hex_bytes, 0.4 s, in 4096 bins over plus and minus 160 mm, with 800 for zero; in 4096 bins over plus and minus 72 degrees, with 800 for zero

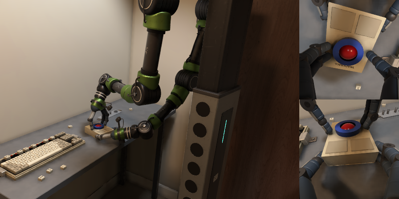R -181 593 1223, -71 34 62, 66 0 75, 89, tips 0 -52 145, 12 54 147, -12 54 147. L -231 563 1266, 1 100 1, -54 1 -84, 69, tips 0 43 146, 12 -43 147, -12 -43 147. Base. Camera 1417, 3 30 95, 100 -8 0

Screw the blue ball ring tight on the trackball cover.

800800800800800800689800800800800800800800800800800800800800800800AAD8006F47CD8008DA7E78008D67E7800800800
